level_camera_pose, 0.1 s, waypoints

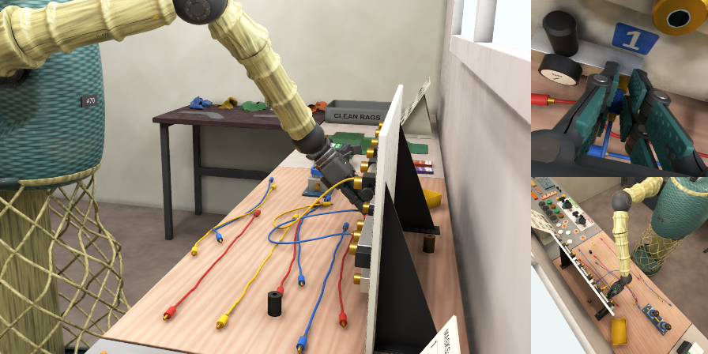R 269 446 1340, 68 71 -19, -28 1 -96, 13. Camera 527, 0 27 96, 100 0 0
R567611585568571481472501404013

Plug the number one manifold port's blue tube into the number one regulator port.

R567611585568571482474501403026
